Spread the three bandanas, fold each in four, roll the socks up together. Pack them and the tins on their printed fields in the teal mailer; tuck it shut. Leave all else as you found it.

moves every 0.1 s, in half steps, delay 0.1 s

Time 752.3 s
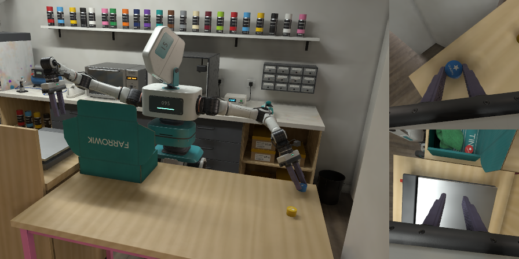C518 R331619649514599496474500404040e341586716 L638679585540581457426500432041e608621690

L476462495500504500500
L458464492500506500500
L439468486500510500500e500502497
L422474484500514500500e500504490
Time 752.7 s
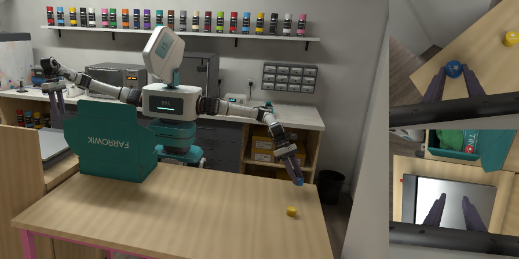C518 R331619649514599496474500404040e341586716 L631671584538581455424500435041e608620690

L413476481500514500500e501500489
L407478480498516501500
L405480482498516501500
L405480482500516500500
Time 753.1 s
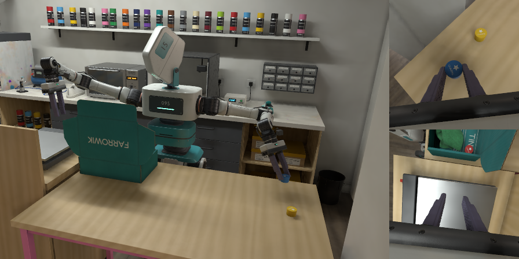C518 R330619649514599496474500404040e341586716 L612666580532581450417499444041e608620687

L407480480501516502500
L404478480501516502500e499490456
L403478481500516500500
L405478482500516500500
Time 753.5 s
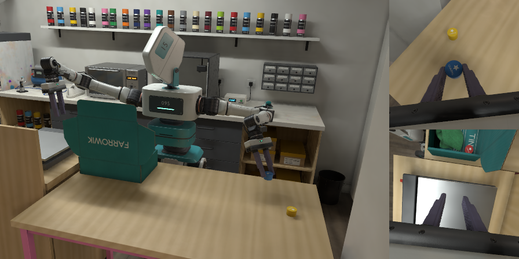C518 R331619649514599496474500404040e341586716 L591661576526581447411500455041e608617679

L407480483500518500500
L411482485500518500500
L413482488501520502500
L417484493501522502500
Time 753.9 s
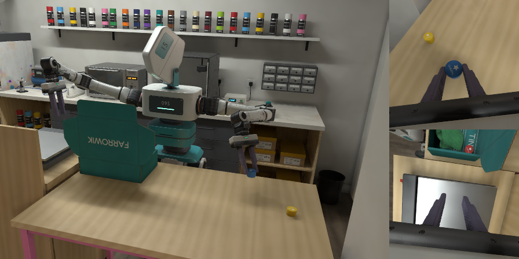C518 R330619649514599496474500404040e341586716 L570657573520581444406500467041e607612668

L422488500500526500500
L426490506498528501500
L429490509498530501500
L430492511500532500500
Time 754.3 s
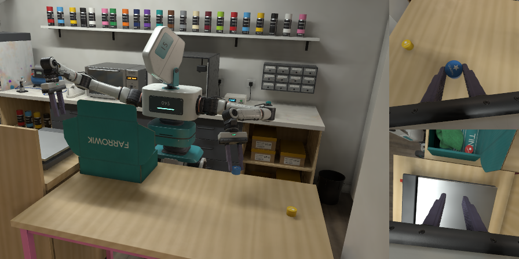C518 R330619649514599496474500404040e341586716 L553654573508581441401500486041e605609661

L431492512500532500500
L433492514500532500500
L434494513500532500500
L433492514500532500500
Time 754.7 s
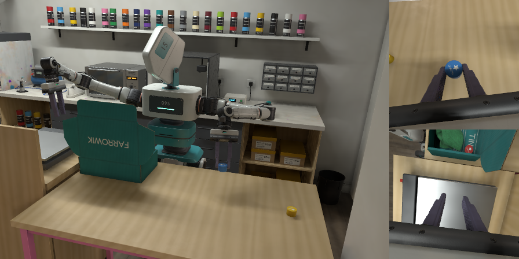C518 R331619649514599496474500404040e341586716 L538652576494581441401500511041e604608658

L431492515501532502500
L433492514501530502500
L434492513500530500500
L432492517500532500500e489484479
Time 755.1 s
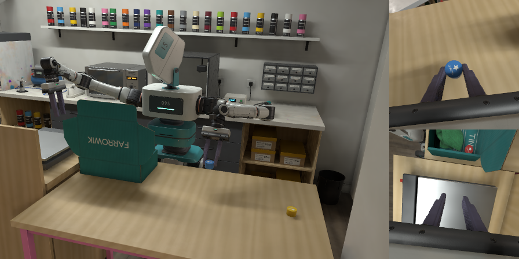C518 R331619649514599496474500404040e341586716 L523651579480581445406500534041e602606653

L429494519500532500500e490480477
L427492523498532501500
L426494529500532500500
L421494538500530500500
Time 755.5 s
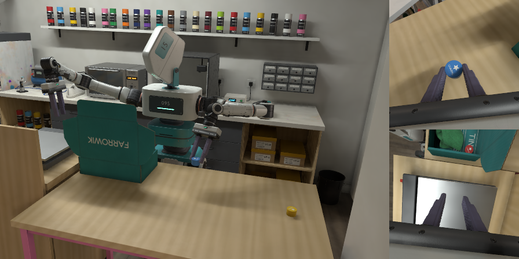C518 R330619649514599496474500404040e341586716 L507649584467581451417500556041e599602647

L414492546501530502500
L410492551501532502500e464474457
L409494555500532500500e456468453
L407494556500530500500e448468449
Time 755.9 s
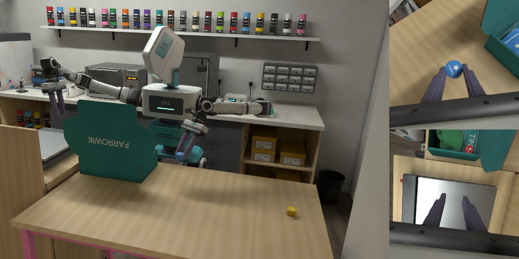C518 R331619649514599496474500404040e341586716 L488648594457581460432500574041e592598638

L407496553501526502500e443472448
L405498547501522502500e433472445
L403500541498518501500e422472444
L404502536498514501500e410474448
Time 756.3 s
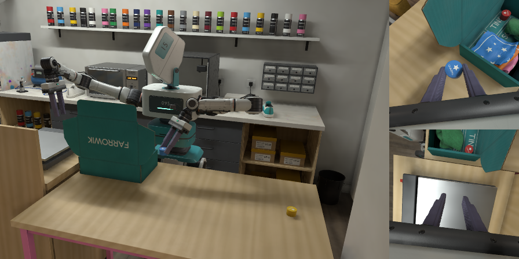C518 R331619649514599496474500404040e341586716 L467647605450581469447500585041e578590626

L404504533501510502500e406478453
L403504531501508502500e401482460
L402504530498506501500e396486466
L403506529498506501500e395492475
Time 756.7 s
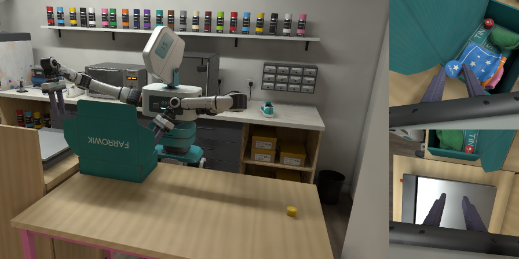C518 R331619649514599496474500404040e341586716 L446648612448581473454500589041e557585615

L406506529501506502500e399494484
L405508527501506502500e404496490
L405510525498506501500
L412512520498506501500
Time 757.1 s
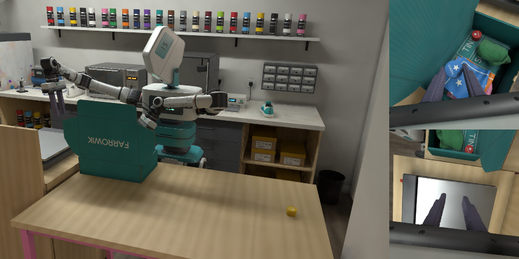C518 R331619649514599496474500404040e341586716 L424650619447581475458500591041e533583612

L418516515
L420522508500504503500
L422526504501504502500
L427528500500504500500e437516513
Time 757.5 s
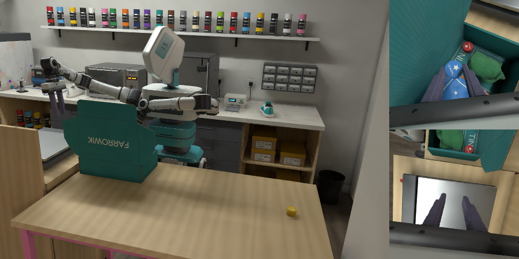C518 R331619649514599496474500404040e341586716 L406654622446581477461500592041e514587612

L433530498e441518515
L445532497498502501500
L452534496
L465534494
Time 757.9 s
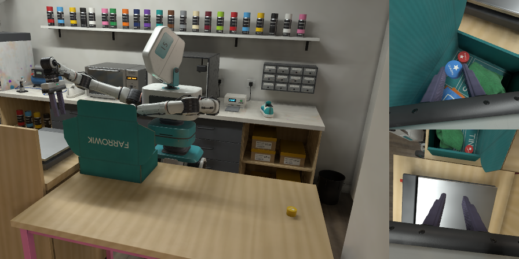C518 R330619649514599496474500404040e341586716 L392661622446581478462500593041e501592616

L476538495
L485536497
L491530494
L495524496
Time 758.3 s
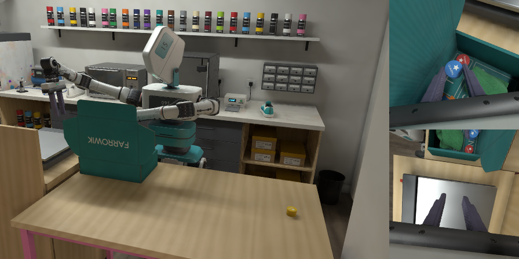C518 R330619649514599496474500404040e341586716 L387669621445581478463500593041e495597617

L496516498
L499508498
hold
hold
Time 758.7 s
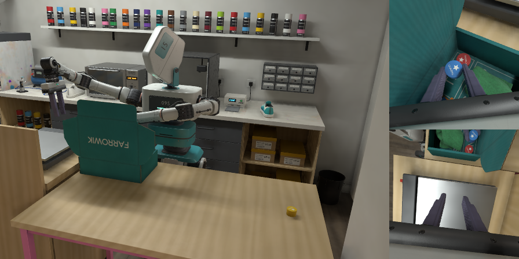C518 R330619649514599496474500404040e341586716 L386672621445581478463500593041e494600617

hold
L501506502
L501514502500502500500
L500522503
L500524500
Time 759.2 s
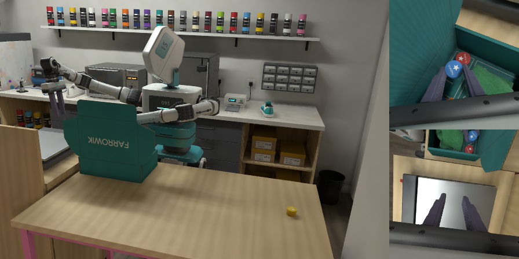C518 R330619649514599496474500404040e341586716 L386674621445581478463500593041e494601617

L500526503
L500526503
L500522503
L500518500502500499500
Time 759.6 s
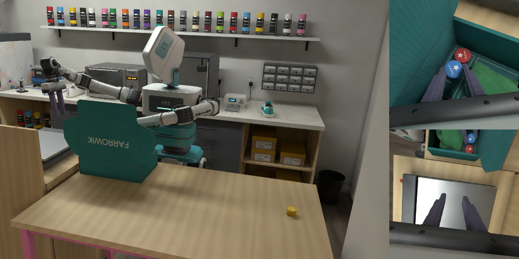C518 R330619649514599496474500404040e341586716 L386680621445581478463500593041e493604617

L500514500
L500508500
hold
hold
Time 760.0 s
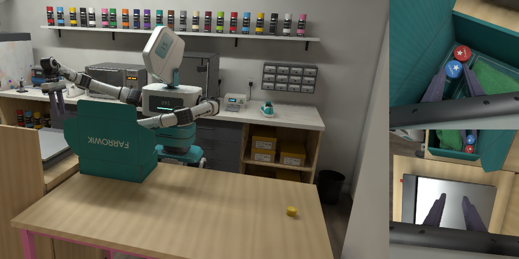C518 R331619649514599496474500404040e341586716 L386683621446581479463500593041e493606617

hold
L500500497498500501510
L500500497498500501508
hold
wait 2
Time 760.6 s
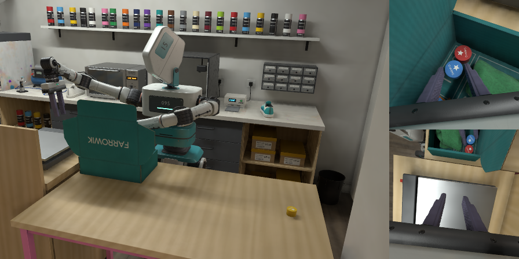C518 R331619649514599496474500404040e341586716 L386683621445581478463500593049e493606617

hold
L500494500
L501488502
L504482502e504480499
L507476502
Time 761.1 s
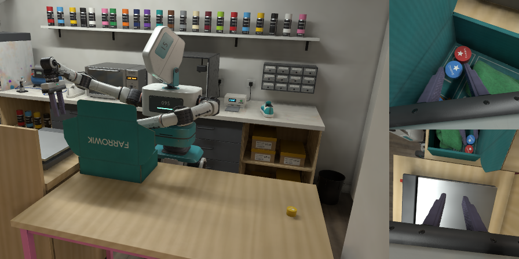C518 R330619649514599496474500404040e341586716 L386681621445581478463500593049e493605617

L508468504
L511460504
L518456504
L522450506
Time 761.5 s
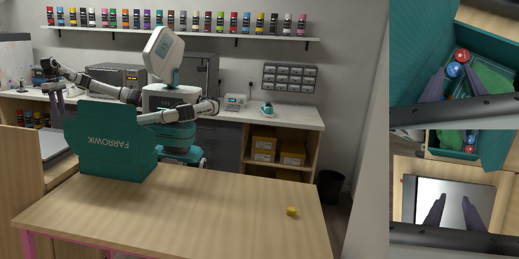C518 R330619649514599496474500404040e341586716 L388674622445581478463500593049e495600617

L534448504
L545448503500498500500
L560454497
L566462495502496499500e563464487
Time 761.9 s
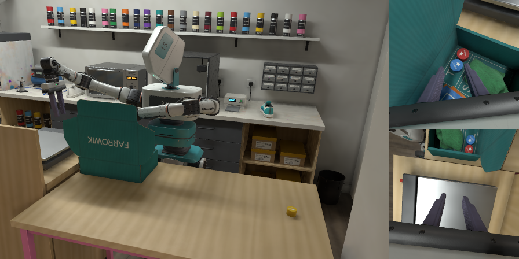C518 R330619649514599496474500404040e341586716 L396663623445580478463500593049e502593614

L545478496
L514494499
hold
hold
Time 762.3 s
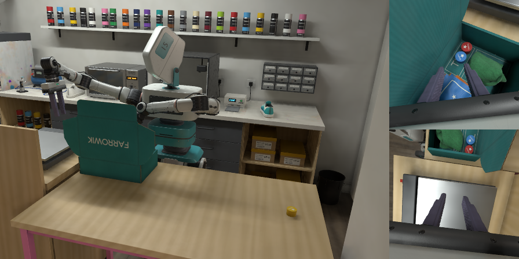C518 R331619649514599496474500404040e341586716 L405658622446581477461500592049e511588613

hold
hold
L542486496500498500503
L584474491500496500504
L599472485500494500500
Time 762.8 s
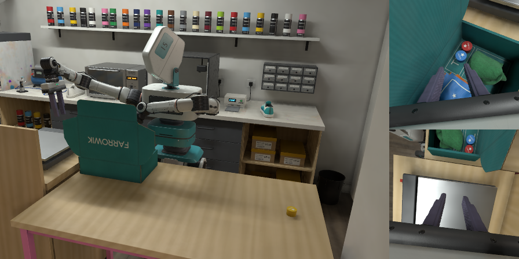C518 R330619649514599496474500404040e341586716 L408657622446581477461500592049e514587612

L598478480500494500500e597484499
L599484477500494500500e602488505
L602490472502494499500e607496511
L603492469502494499500
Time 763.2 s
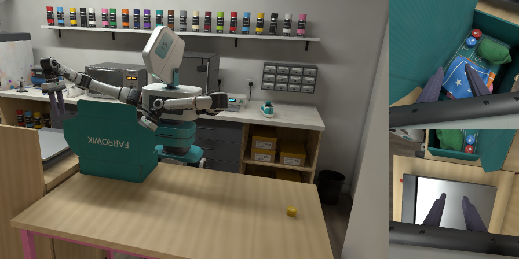C518 R330619649514599496474500404040e341586716 L430651618446580474457500590053e536584611

L603492469499494498503
L603494469499494498500
L603494467500492497500e607516544
L602496462502490499500e604518554
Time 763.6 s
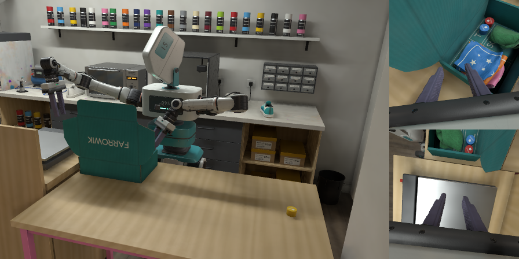C518 R330619649514599496474500404040e341586716 L452650611447580472453500588053e562587617

L601498458502486499500e595524558
L599500455500480497500e584528557
L594502451499476498505e567528555
L594504445499472498500e560528555
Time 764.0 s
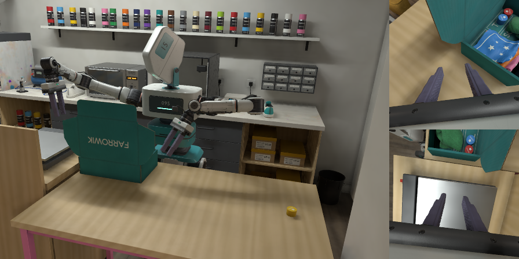C518 R331619649514599496474500404040e341586716 L475649602451581467444500583055e583592629

L595506443499470498500e550528552
L595508443502468499500
L593508444502468499500
L595508447499468498500
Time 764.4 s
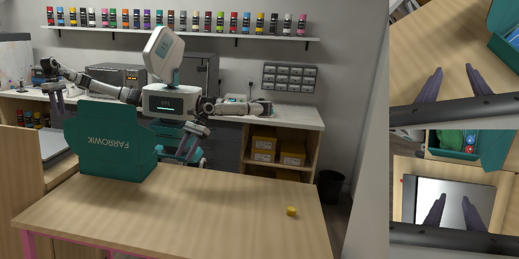C518 R331619649514599496474500404040e341586716 L496650590459581457427499568058e595599641

L600508449499468498500
L600510453500470500500
L600512456500470500500
L602512459499468498500
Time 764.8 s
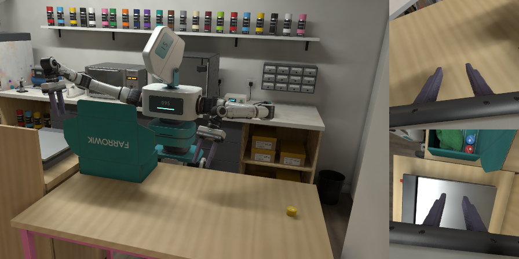C518 R330619649514599496474500404040e341586716 L517652579470581449413499549058e601605652

L602512459499468498500
L602510459500470500500
L601510461500470500503
L600514463499470498500
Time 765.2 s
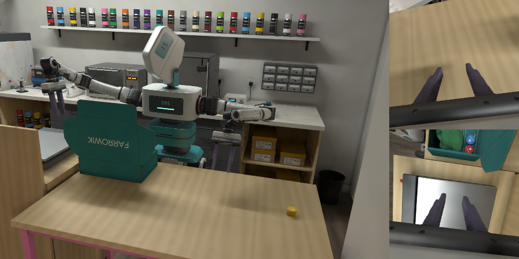C518 R330619649514599496474500404040e341586716 L540655570483581443404499528058e605609660

L600514463499470498500
L596514464500470500500
L590516466500470500500e498506501
L590518469500472497500e499506498
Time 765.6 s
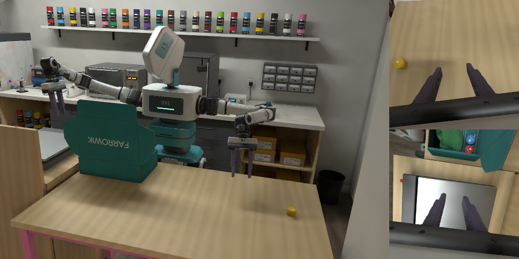C518 R331619649514599496474500404040e341586716 L562658561496581441400499505061e606610664

L588518470499472498500
L585518470500472500500
L582520472500472500500
L582520472499472498500
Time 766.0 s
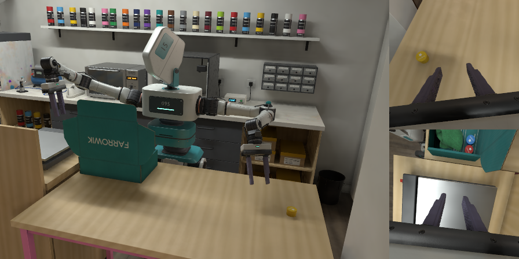C518 R331619649514599496474500404040e342586716 L582662555509581442401499484061e605610663

L583520474499472498500
L576518474500474500500
L566514477500478500500
L551510484500484500500
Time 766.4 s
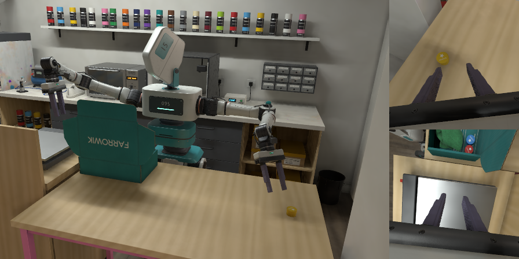C518 R331619649514599496474500404040e342586716 L599666549521581445407499464061e604609658

L533506490499490498500e496492488
L516504495
hold
L500500500
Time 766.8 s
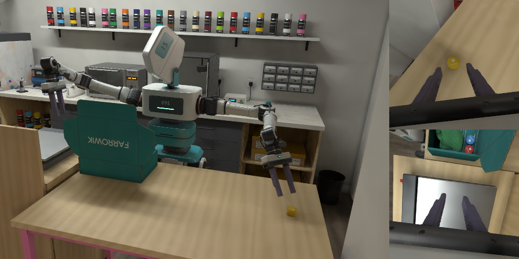C518 R331619649514599496474500404040e341585716 L607668546526581447410500456061e603608656

hold
hold
hold
L502506496500498500500
L504514492
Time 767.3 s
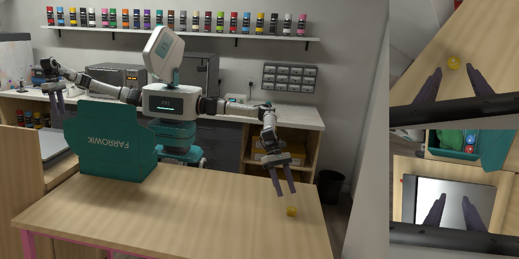C518 R330619649514599496474500404040e341586716 L607668546526581447410500456061e603608656

L506524488
L507530487500500500497
L508534484
L509536483
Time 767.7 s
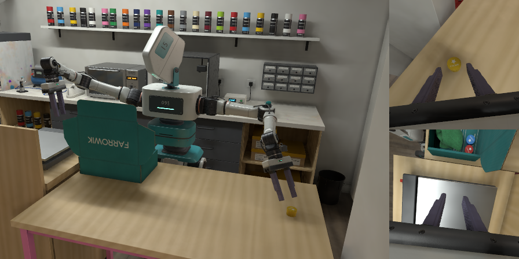C518 R330619649514599496474500404040e341586716 L608673544526581447411500455061e602608653

L509532483
L508526484500500500500
L506524485
L506520488
